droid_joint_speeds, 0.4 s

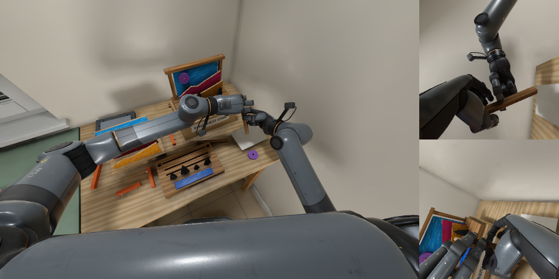R joints -14 24 -9 128 38 -47 97, 532 -171 166, 42 90 -15, 71 -43 -56, 2, tips 17 32 107, 25 57 109, 6 45 64, -13 42 57. L joints 47 34 -66 90 -50 13 64, 538 -163 196, 57 -55 -62, 30 83 -47, 29, tips 17 -24 124, 26 -70 124, 6 -70 124, -13 -40 66. Torso joints 638. Base. Head -4 57. Camera 120 -6 639, 54 -4 -84, -8 -100 0

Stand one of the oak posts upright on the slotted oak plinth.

[0.00, 0.00, 0.00, 0.00, 0.00, 0.00, 0.00, 1.00, 0.000, 0.000, 0.000, 0.000, 0.000, 0.000, 0.000, 0.000, 0.000, 0.000, 0.000, 0.000, 0.00, -0.01, 0.00, -0.01, 0.00, 0.00, 0.00, 0.80, 0.001, -0.015, 0.002, 0.000, 0.010, 0.000, 0.000, 0.009, -0.001, 0.000, 0.000, 0.000, 0.000, 0.000, 0.000, 0.000, 0.00, 0.00]
